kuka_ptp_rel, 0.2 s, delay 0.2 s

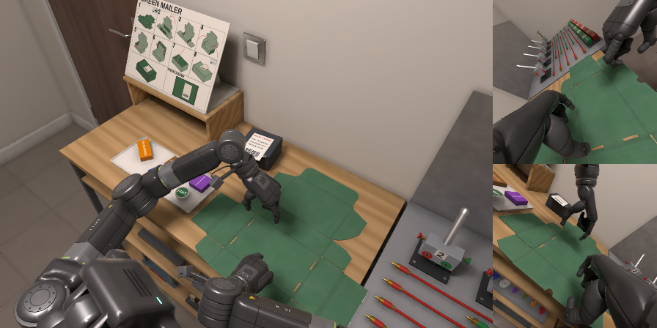R joints 120 27 -84 135 64 -98 98, 424 -27 890, 14 2 -99, 98 14 14, 25, tips 16 19 107, 16 75 108, 6 43 74, -10 41 66, -22 39 60. L joints 98 24 -55 76 95 -89 -31, 594 65 907, 0 1 -100, -16 99 1, 49, tips 16 -3 124, 15 -90 125, 6 -44 74, -10 -40 66, -22 -39 59. Torso joints 124. Base. Camera 142 -248 1686, 53 44 -73, 63 -77 0

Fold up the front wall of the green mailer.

R: GRIP(25.9)
L: PTP_REL {A1 -0.05, A2 -0.05, A3 -0.04, A4 0.00, A5 -0.04, A6 0.07, A7 0.02}
L: GRIP(48.9)
